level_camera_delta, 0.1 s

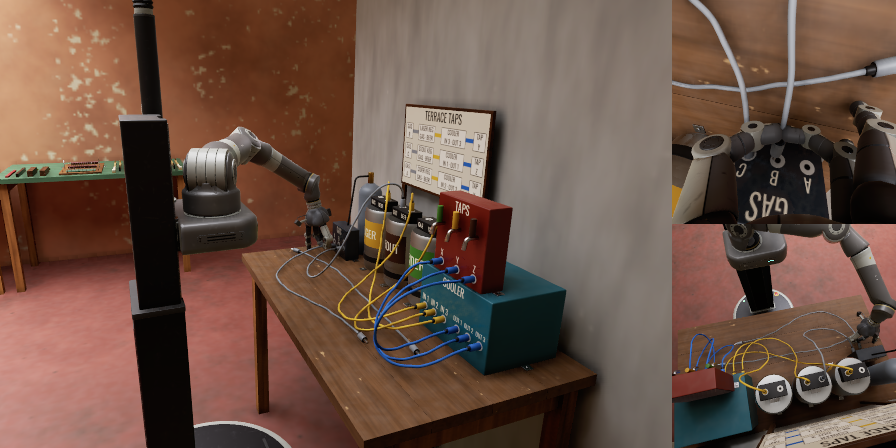R -37 651 1898, 24 97 -3, -47 14 87, 0, tips 0 -13 159, 30 95 177, 0 6 158, -30 94 177. Base. Camera 696, 0 28 96, 100 -2 0

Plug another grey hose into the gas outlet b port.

R496493498500500500500t500516489i500499500m500478486r500498500 B500500500
